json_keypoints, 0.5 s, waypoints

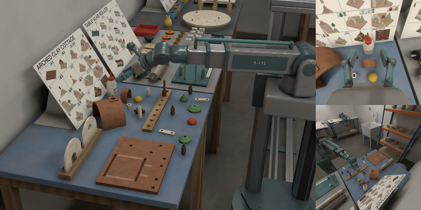R 162 -732 118, -8 -80 -59, -100 9 0, 64. Base. Camera 1691 -149 942, -83 -23 -51, -27 96 0
{"arm": {"points": [171.0, -635.3, 189.3, 203.5, -735.6, 118.3, 119.9, -727.8, 118.7]}, "base": [0.0, 0.0, 0.000]}

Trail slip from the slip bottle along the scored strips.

{"arm": {"points": [166.5, -689.8, 132.6, 198.2, -790.8, 62.2, 114.7, -782.0, 62.0]}}
